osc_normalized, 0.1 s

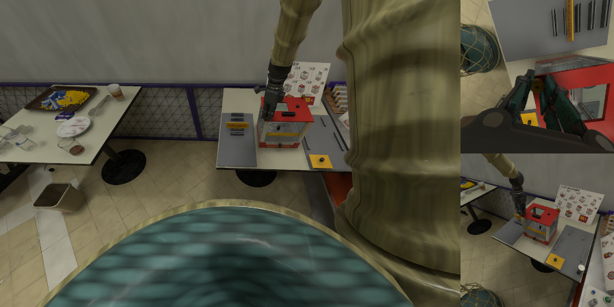R 727 -177 260, -1 0 -100, 89 -46 0, 22. Base. Camera 123 2 766, 58 1 -81, 1 -100 0

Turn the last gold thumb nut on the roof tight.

[0.000, 0.000, 0.000, 0.004, -0.001, 0.328, 0.38, 0.000, 0.000, 0.000]
